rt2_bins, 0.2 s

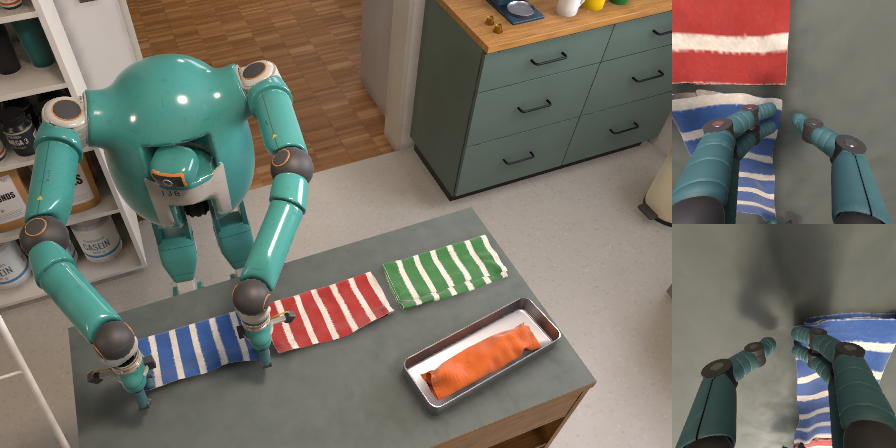R 610 -177 897, -4 0 -100, -100 -4 4, 17, tips 0 -18 145, 12 16 146, -12 16 147. L 594 84 900, -4 0 -100, 100 3 -4, 17, tips 0 18 145, 12 -16 147, -12 -16 147. Base. Camera 1275 58 2101, -63 19 -76, 29 96 -1

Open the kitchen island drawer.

0 123 130 145 128 109 127 203 128 126 128 128 130 128 128 130 128 125 128 145 128 114 129 222 128 128 128 128 128 128 128 128 128 128 128 128
